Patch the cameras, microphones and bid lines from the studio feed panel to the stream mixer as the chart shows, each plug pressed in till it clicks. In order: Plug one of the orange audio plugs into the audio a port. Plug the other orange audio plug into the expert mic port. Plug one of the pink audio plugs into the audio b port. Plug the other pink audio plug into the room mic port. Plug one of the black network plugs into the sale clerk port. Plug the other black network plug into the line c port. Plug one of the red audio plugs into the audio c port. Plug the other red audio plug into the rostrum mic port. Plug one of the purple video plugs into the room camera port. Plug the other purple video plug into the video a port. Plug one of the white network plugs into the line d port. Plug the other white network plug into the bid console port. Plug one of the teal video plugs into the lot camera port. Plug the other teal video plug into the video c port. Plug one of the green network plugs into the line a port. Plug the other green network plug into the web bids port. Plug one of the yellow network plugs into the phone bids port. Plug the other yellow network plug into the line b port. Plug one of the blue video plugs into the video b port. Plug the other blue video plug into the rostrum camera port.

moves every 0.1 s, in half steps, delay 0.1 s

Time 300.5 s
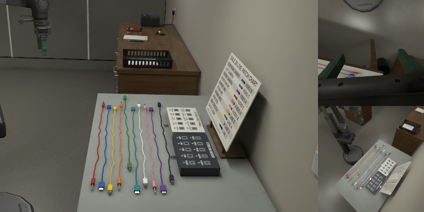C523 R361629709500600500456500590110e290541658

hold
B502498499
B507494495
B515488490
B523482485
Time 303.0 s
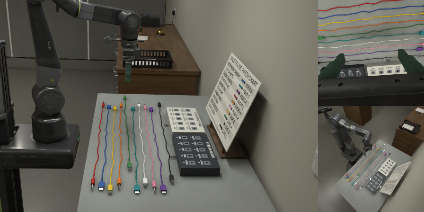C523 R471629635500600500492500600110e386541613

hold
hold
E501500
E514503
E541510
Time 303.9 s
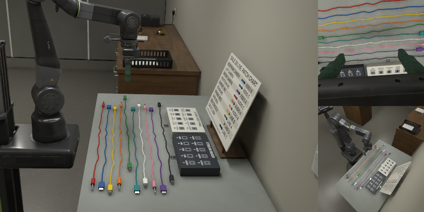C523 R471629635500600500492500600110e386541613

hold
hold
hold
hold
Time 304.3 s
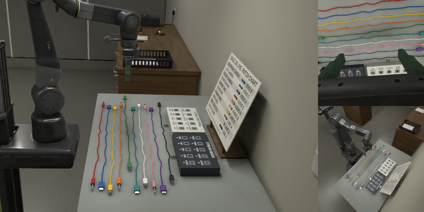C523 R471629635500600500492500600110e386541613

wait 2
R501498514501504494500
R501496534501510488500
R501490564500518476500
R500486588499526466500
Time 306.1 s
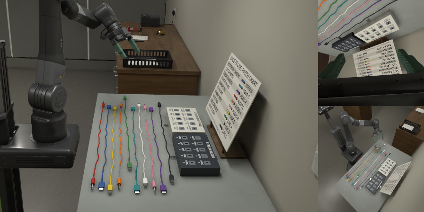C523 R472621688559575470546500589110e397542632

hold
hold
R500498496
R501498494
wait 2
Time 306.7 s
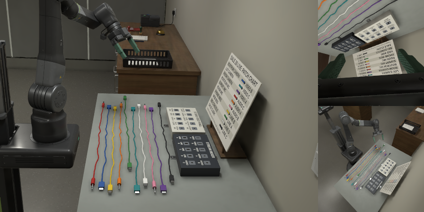C523 R472620688559575470546500589110e397542632

hold
R499506484503492506460
R499516466505484512460
R499528436508470523460
R497540413511456531460
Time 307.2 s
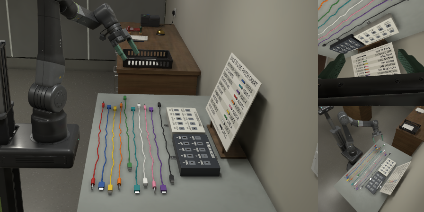C523 R472622685557578475540500591102e396541627

R495546397511450537460
R493546395507448541460
R493546395501448540500
R493546395497448540500
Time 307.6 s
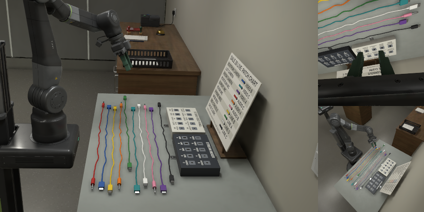C523 R471632664538592498506500600022e386541609

R491548389493446540500
R492548385486446541500
R492546381482446541500
R494546379479444538500
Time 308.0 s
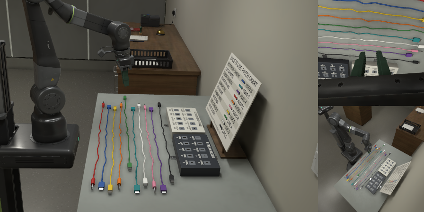C523 R469642640509599504467500594022e386541613

R495546375475444536500
R495544373471444534500
R497544371465444531500
R499544369463444529500
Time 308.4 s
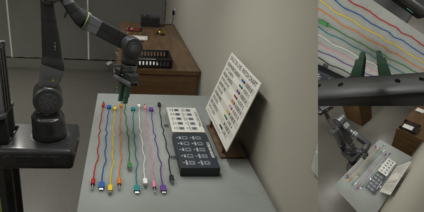C523 R468652614485598487432499573022e402541618

R501542370460444525500
R503540370458444519500
R507538370457444514500
R509536370455444510500
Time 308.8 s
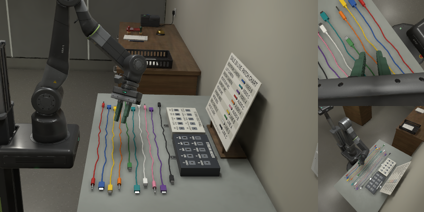C523 R468662586480587454408500540022e417544619

R512534387459450507500
R510534409466458503500
R510538425472464500500
R509554445480472498500
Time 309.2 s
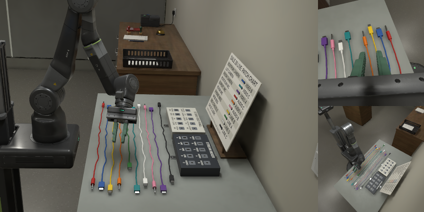C523 R469669561496569428400500505022e432548612

R507564462488482499500
R506556480
R503538492
R500518498
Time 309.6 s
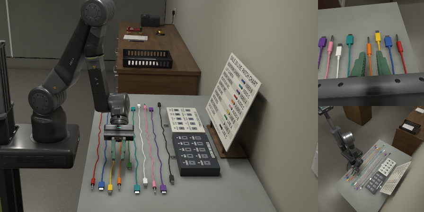C523 R470681552506562422400499492022e447557600

R500504500
hold
hold
hold
hold
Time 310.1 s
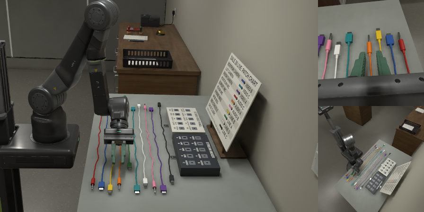C523 R471684551506562422400500492022e449559598

R498498504
hold
hold
R498500502
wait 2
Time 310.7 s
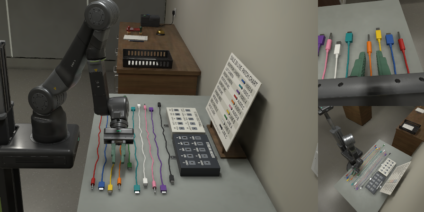C523 R470684552506562422400500492022e449559599

R500502496
R501506490
R504514478
R509524467
R507530462
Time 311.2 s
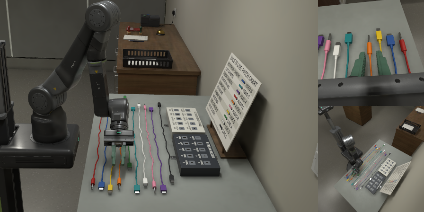C523 R471685549506562421400500492022e451560596

R507530466
R504526474
R502522482
R499518490
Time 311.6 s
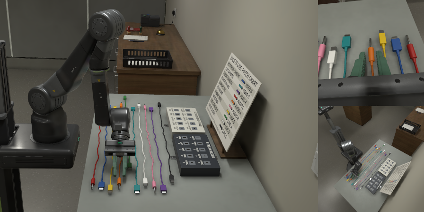C523 R473692542506562422400500492022e455566587

R499512494
hold
R498500500
R498500502500498500478
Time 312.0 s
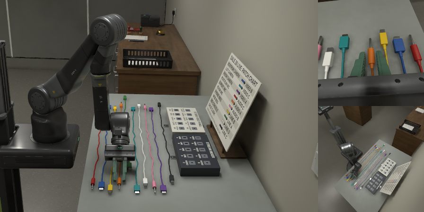C523 R473695540506562422400500492022e457569584

hold
hold
hold
hold
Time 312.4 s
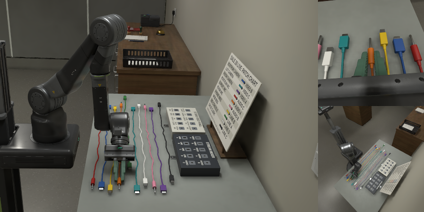C523 R473695540507562422400500491012e457569583

hold
R500486502
R502472502
R511458507506500499500
R523450514514502501500
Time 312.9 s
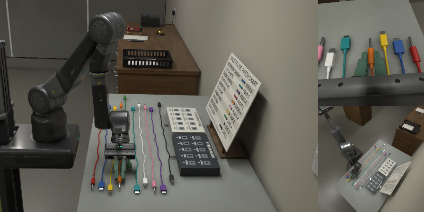C523 R473692540507562422400500491012e455567585

R544454522526502502500
R564466532534500503500
R573474536538500503500
R573476536538500503500
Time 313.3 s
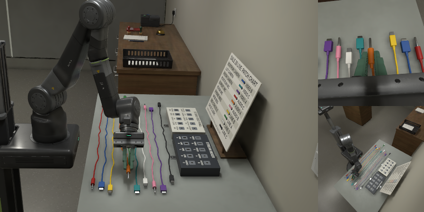C523 R482684544506575434400500491012e445557596

R571476538538500503500
R573474540540500505500
R578472545544500506500
R588472550550502504500
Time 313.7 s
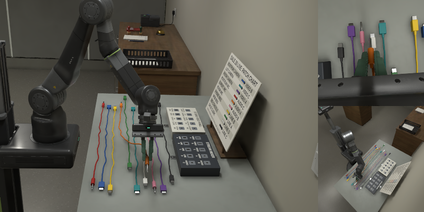C523 R499678552504590457400500491012e444555603

R598470554554500505500
R604470555558500505500
R606470555560500505500
R606474553560500505500
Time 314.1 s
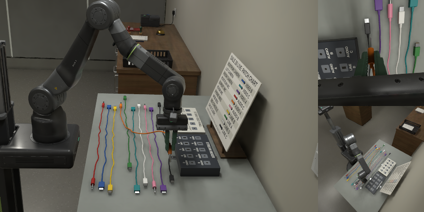C523 R520672563500600494400500492012e452560600

R606478553560500505500
R602482551560500505500
R597488544558502505500
R566508530550502504500
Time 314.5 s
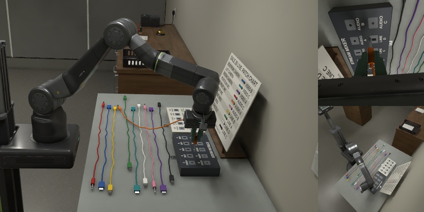C523 R544667575497593537400500491012e469577592

R527534510538502503500
R502540500522502502500
R494532497
R496518502
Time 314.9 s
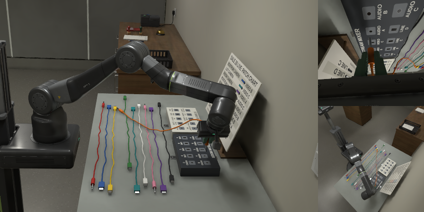C523 R553671578495579561400501491012e478593585

hold
hold
hold
hold
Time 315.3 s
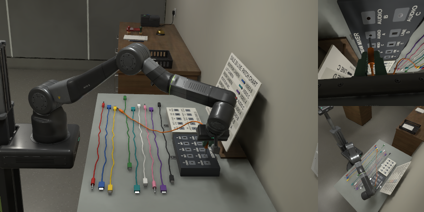C523 R553674578495579562400500491012e479594584

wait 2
R496502502500500502500
R496506504
R496510506
R496512506
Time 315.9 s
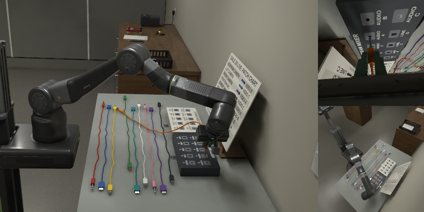C523 R553675578494579562400499492012e479594584

R498512504
R498508502
hold
hold
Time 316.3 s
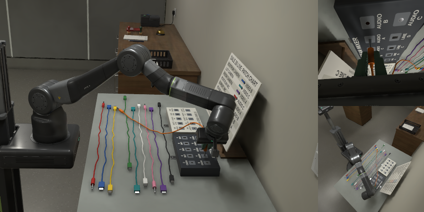C523 R553678579494579562400499492012e480595584

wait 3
R496498504
hold
hold
R496500504
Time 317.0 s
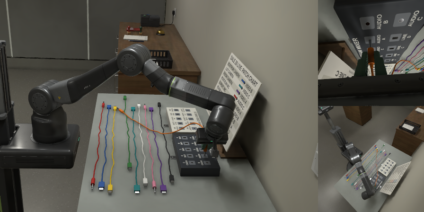C523 R553678579495579561400500492012e479594584

R496506502
R496514502
R494522501
R494526501
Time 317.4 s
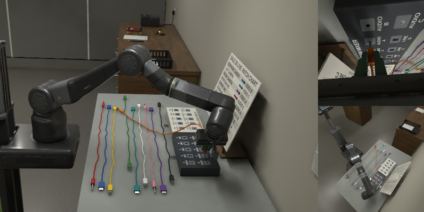C523 R553679579495579562400500492012e480595584

R494526501
R494530503
R494532503
R494524505
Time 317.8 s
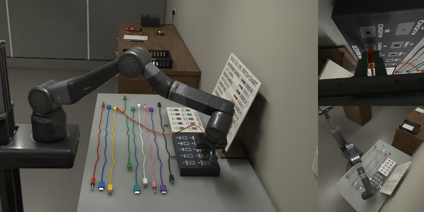C523 R553683579495578562400501492012e481597583

R494518505
hold
hold
R494510503
R494504501498500502513
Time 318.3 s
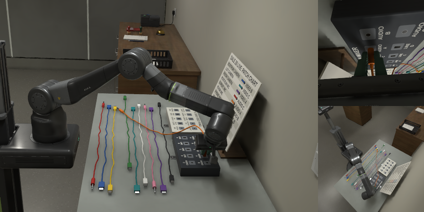C523 R553684579495578562400501492012e481598583

hold
hold
hold
hold
